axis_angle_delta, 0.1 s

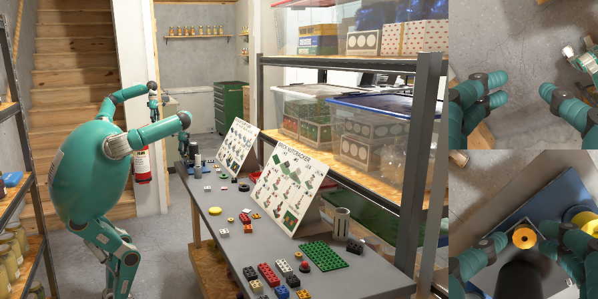R 515 51 79, 0 -1 -100, 75 66 0, 31, tips 0 -25 146, 12 24 146, -12 23 146. L 441 347 242, -1 0 -100, -58 -81 0, 31, tips 0 25 145, 12 -23 147, -12 -23 147. Base. Camera -259 -1866 683, 46 84 -27, 87 -49 -3

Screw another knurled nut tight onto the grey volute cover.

right position: -2.0 -0.3 2.0; gripper: 3.1; thumb: 0.0 0.0 0.0; index: 0.0 0.1 0.0; middle: 0.0 0.0 0.0
left position: 0.0 0.0 0.0; gripper: 3.2; thumb: 0.0 0.0 0.0; index: 0.0 0.0 0.0; middle: 0.0 0.0 0.0
base: 0.0 0.0 0.0
